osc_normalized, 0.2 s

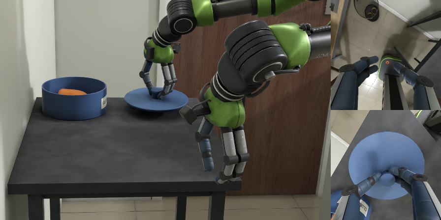R 356 -370 56, 0 -1 -100, -51 86 0, 19, tips 0 -18 144, 12 15 145, -12 21 146. L 472 239 112, 0 0 -100, 15 -99 0, 33, tips 0 26 145, 12 -24 146, -12 -24 147. Base. Camera 887 1009 523, -35 -87 -33, -93 36 4

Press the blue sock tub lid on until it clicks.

[0.077, -0.021, 0.161, 0.000, 0.000, 0.000, 0.95, 0.000, 0.007, -0.002, 0.000, 0.000, 0.000, 0.000, 0.000, 0.000, 0.000, 0.000, 0.000, 0.000, 0.000, 0.000, 0.47, 0.000, 0.000, 0.000, 0.000, 0.000, 0.000, 0.000, 0.000, 0.000, 0.000, 0.000, 0.000]
